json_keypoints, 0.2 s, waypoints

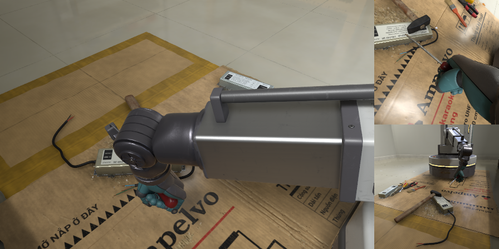R 613 254 116, 13 47 -87, -11 -87 -48, 0, tips 17 64 99, 21 35 70, 6 28 73, -8 26 69, -19 32 66. Camera 325 434 655, 51 -53 -68, -72 -69 0
{"arm": {"points": [597.3, 198.3, 220.9, 614.0, 263.1, 120.8, 611.8, 245.7, 111.1], "thumb": [16.6, 63.7, 98.6], "index": [20.6, 35.1, 70.0], "middle": [5.5, 28.4, 73.3], "ring": [-8.2, 26.1, 69.3], "little": [-19.1, 32.4, 66.4]}}

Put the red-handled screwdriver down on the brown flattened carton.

{"arm": {"points": [595.7, 208.6, 220.6, 605.0, 264.0, 114.1, 605.2, 245.6, 106.4], "thumb": [21.0, 81.6, 82.8], "index": [14.8, 29.1, 68.0], "middle": [5.3, 28.4, 73.9], "ring": [-8.3, 25.9, 69.1], "little": [-15.6, 30.8, 63.3]}}
